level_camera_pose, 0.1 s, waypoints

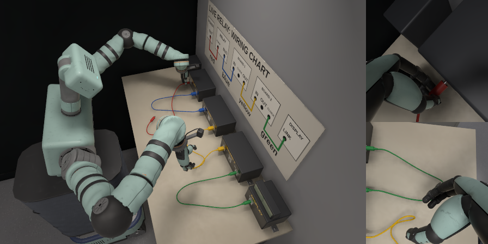R 32 732 453, 44 72 53, -16 65 -75, 46, tips 13 10 104, 17 69 105, 4 69 105. L 8 886 1053, 16 96 -22, 18 -24 -95, 6, tips 12 -28 104, 17 -49 105, 3 -45 105. Base. Camera 926, -1 76 65, 100 1 0
R508683363544572553484565425046t500500500i500500500m500500500 L502722513516596478518476405006t500500500i500500500m500500500 B500500500

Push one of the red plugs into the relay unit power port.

R508683363544572554484565426047t500499500i500500499 L504722514516596478519475405000t502484495i500508497m501505498
